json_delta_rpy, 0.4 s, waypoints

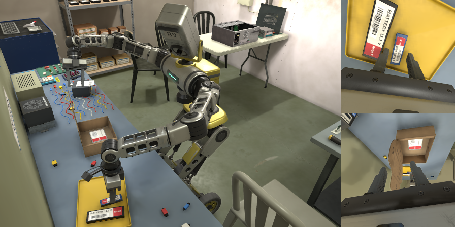R 546 -201 240, 20 54 -82, -98 5 -21, 53. L 560 362 44, 11 -1 -99, -10 -99 -1, 41. Base. Camera 654 1000 815, -39 -73 -56, -89 46 1

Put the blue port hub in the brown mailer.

{"right": {"position": {"x": 0.0, "y": -0.1, "z": -0.4}}, "left": {"position": {"x": 0.3, "y": -0.2, "z": -22.8}, "rotation": {"roll": 0.0, "pitch": 0.6, "yaw": -0.2}}}
